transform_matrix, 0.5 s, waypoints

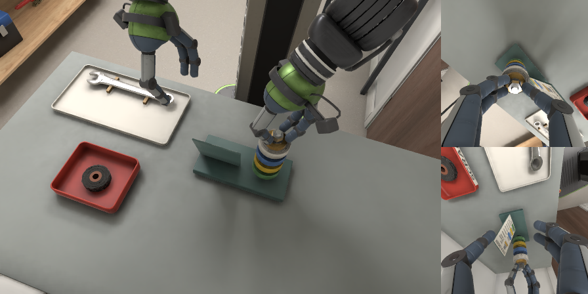R 535 -270 185, 12 27 -96, -91 42 0, 63, tips 0 -41 146, 12 40 146, -12 39 146. L 614 -82 164, -1 2 -100, 46 -89 -2, 20, tips 0 20 146, 12 -16 147, -12 -17 147. Base. Camera 922 -186 596, -53 1 -85, -7 100 5
right matrix: -0.398 -0.909 0.123 0.535 -0.868 0.416 0.269 -0.270 -0.296 0.001 -0.955 0.185; gripper: 0.063; thumb: 0.000 -0.041 0.146; index: 0.012 0.040 0.146; middle: -0.012 0.039 0.146
left matrix: 0.888 0.459 -0.009 0.614 0.460 -0.888 0.019 -0.082 0.000 -0.021 -1.000 0.164; gripper: 0.020; thumb: 0.000 0.020 0.146; index: 0.012 -0.016 0.147; middle: -0.012 -0.017 0.147
base: 0.000 0.000 0.000

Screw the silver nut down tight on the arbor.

right matrix: -0.398 -0.909 0.123 0.536 -0.869 0.416 0.269 -0.271 -0.295 0.000 -0.955 0.185; gripper: 0.064
left matrix: 0.930 0.368 -0.003 0.614 0.368 -0.930 0.008 -0.084 0.000 -0.008 -1.000 0.164; gripper: 0.000; thumb: 0.000 0.006 0.141; index: 0.012 -0.006 0.143; middle: -0.012 -0.007 0.143
